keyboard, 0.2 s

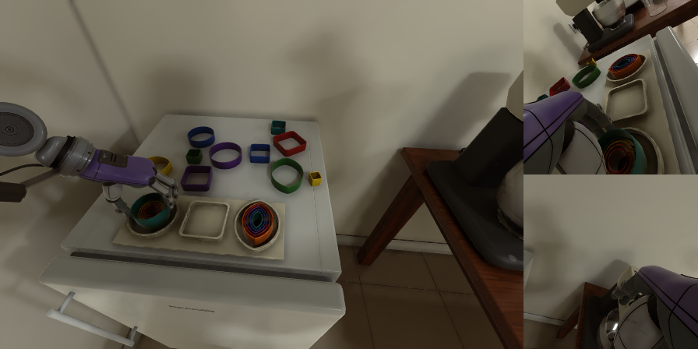R 340 -25 159, 0 100 0, 44 0 90, 96, tips 15 -12 123, 21 106 124, 4 106 125, -13 107 122. L -227 355 267, 2 100 1, -95 2 -32, 64, tips 15 -6 124, 24 -85 125, 6 -86 125, -10 -43 56. Base. Head 26 45. Camera 401, 0 70 71, 100 0 0

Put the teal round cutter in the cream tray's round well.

L> f9 x15
